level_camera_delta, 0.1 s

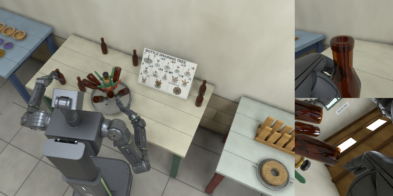R -178 1473 943, -6 -40 91, -88 -40 -24, 81, tips 12 -10 103, 18 86 105, 3 90 106, -10 90 103, -24 88 86. L -690 1597 1232, 56 78 29, 38 7 -92, 43, tips 14 -12 105, 18 -66 105, 3 -69 105, -11 -65 102, -23 -63 92. Base. Camera 1727, -1 84 54, 100 1 0

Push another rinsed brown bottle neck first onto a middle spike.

R518442540490494524500t500500500i500502500m500500500l500500500 L510445491525516521485t500464488i500519496m501513497r501505499l500500500 B500500500
